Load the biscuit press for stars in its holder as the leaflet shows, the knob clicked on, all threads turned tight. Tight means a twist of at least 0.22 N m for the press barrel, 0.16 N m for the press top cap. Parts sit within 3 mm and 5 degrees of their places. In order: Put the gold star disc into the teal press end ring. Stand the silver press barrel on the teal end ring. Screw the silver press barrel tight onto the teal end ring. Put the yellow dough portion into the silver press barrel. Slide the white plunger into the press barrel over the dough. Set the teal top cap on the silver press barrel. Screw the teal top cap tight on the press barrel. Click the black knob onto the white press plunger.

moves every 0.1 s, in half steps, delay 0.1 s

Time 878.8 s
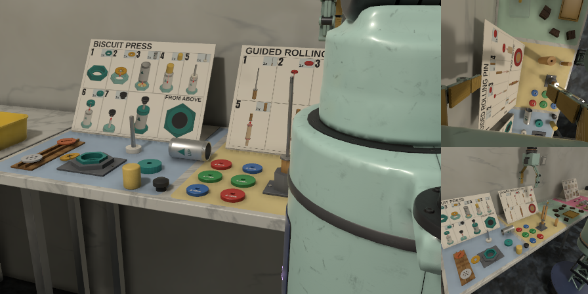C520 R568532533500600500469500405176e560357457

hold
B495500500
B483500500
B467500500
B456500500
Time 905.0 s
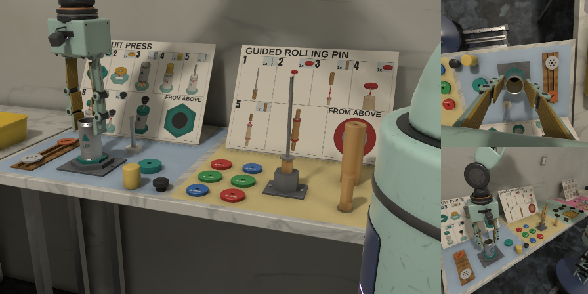C520 R421580511500600500411500546062e477406457

R500500500500418500500
R500500500500418500500
R500500500500418500500
R500500500500416500500
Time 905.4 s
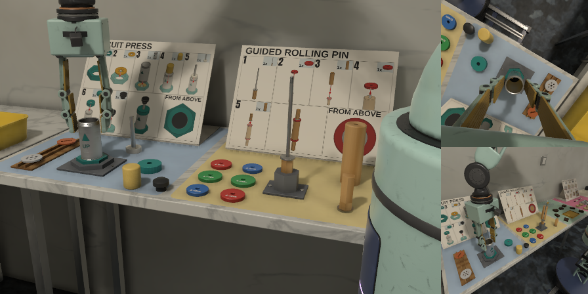C520 R421580511500600500401500488062e477406457

R500500500500416500500
R500500500500418500500
R500500500500418500500
R500500500500418500500
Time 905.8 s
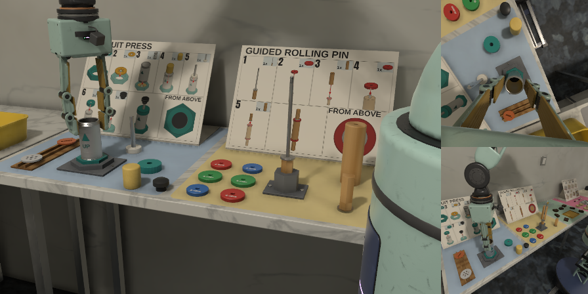C520 R421580511500600500426500433062e477406457

R501500502500418500500
R501500502500418500500
R500500500500418500500
R500500500500418500500
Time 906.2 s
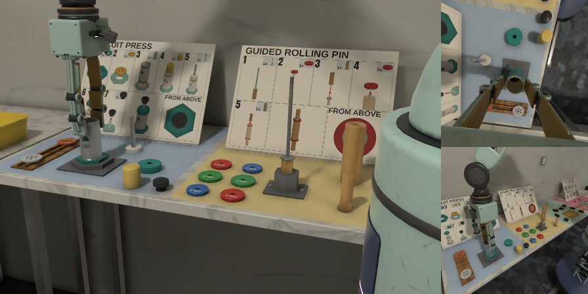C520 R421580511500600500478500403062e477406458

R500500500502418499500
R500500500502418499500
R499500498500418500500
R500500500500416500500
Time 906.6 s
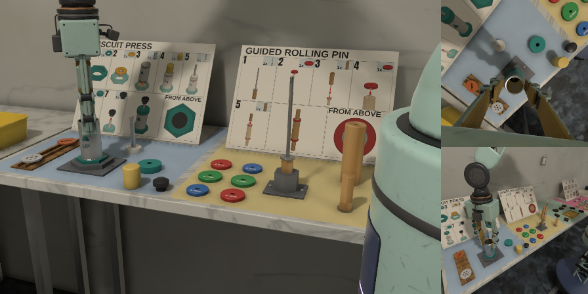C520 R421580511500600500537500407062e477406457

R500500500500416500500
R500500500500418500500
R500500500500418500500
R500500500500418500500
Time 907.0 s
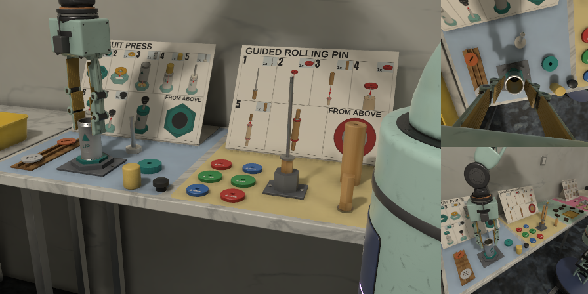C520 R421580511500600500584500445062e477406457

R500500500500418500500
R500500500500418500500
R500500500500418500500
R500500500500418500500
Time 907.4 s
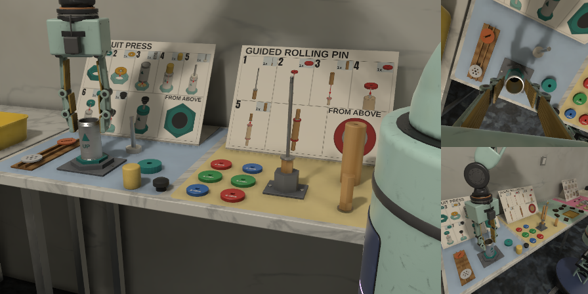C520 R421580511500600500600500503062e477406457

R500500500500422500479
R500500500500452500500
R500500500500482500500
hold
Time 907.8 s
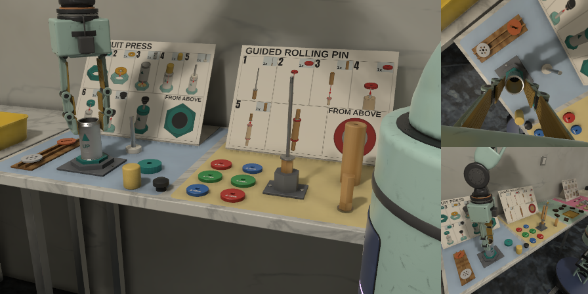C520 R421580511500600500586500552051e477406457

hold
hold
R500500500500536500500
R500500500500570500500
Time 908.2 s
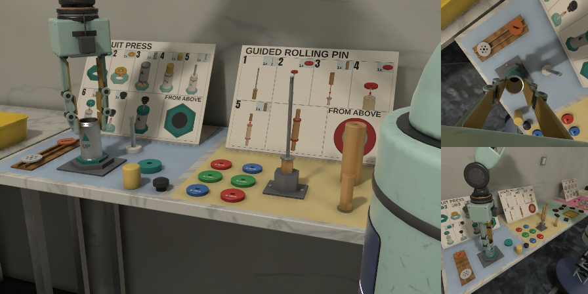C520 R421580511500600500586500551050e477406457

R500500500500584500500
R500500500500584500500
R502500499500584500500
R502500499500584500500
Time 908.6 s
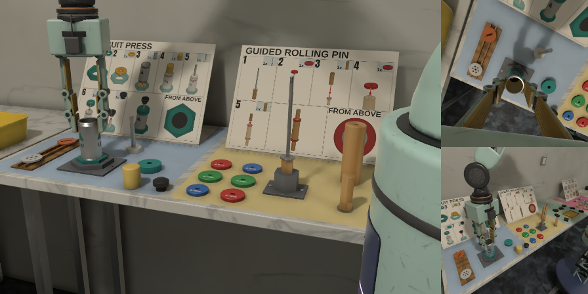C520 R421580511500600500600500492050e477406457

R502500499500584500500
R500500500500586500500
R500500500499586498500
R500500500500584500500
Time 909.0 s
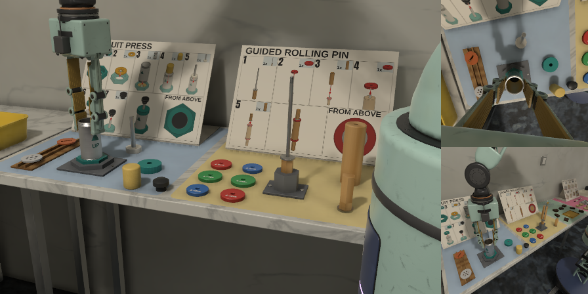C520 R422580511500600500576500435050e477405457

R502500499500584500500
R502500499500584500500
R500502500498584501500
R500502500498586501500
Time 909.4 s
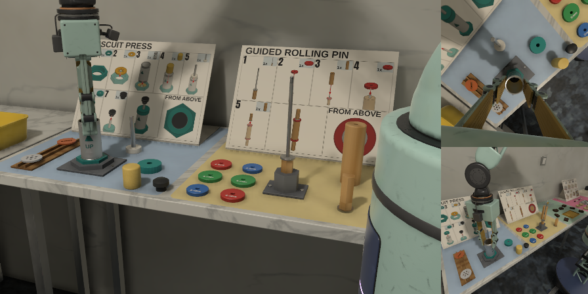C520 R422580511500600500524500403050e477405457

R502502499500586500500
R501500497500584500500
R499500498499584498500
R500502500497584499500
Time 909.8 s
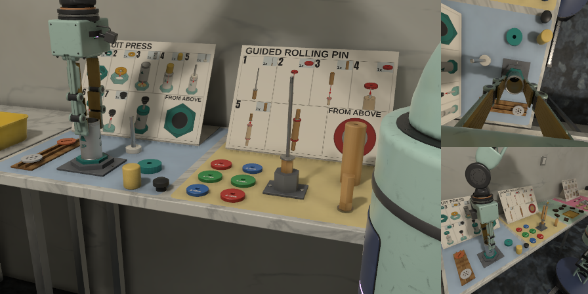C520 R422580511499600501463500407050e477405457

R500502500498586501500
R500502500500584500500
R499500498500584500500
R499502498500584500500
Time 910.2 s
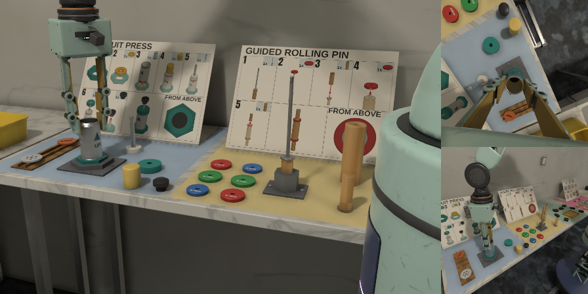C520 R421580511500600500416500446050e477406457

R500500500500586500500
R500500500500586500500
R500502500498584501500
R500500500500584500500
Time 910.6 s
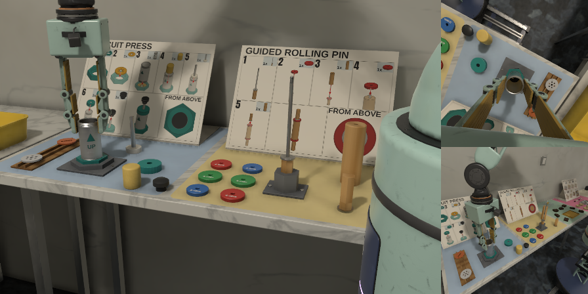C520 R421580511500600500400500506050e477406457

R500500500500584500500
R499500498500584500500
R500500500500584500500
R500500500498586501500
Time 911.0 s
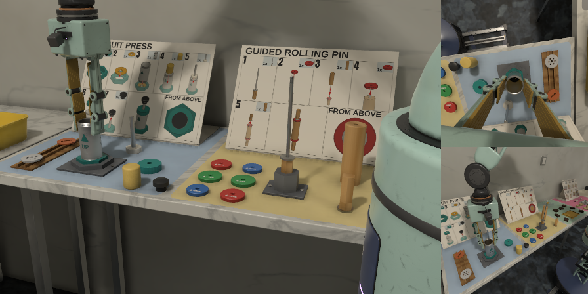C520 R421580511500600501422500563050e477406457

R498502501498586501500
R500500500500584500500
R500500500500584500500
R500500500500584500500
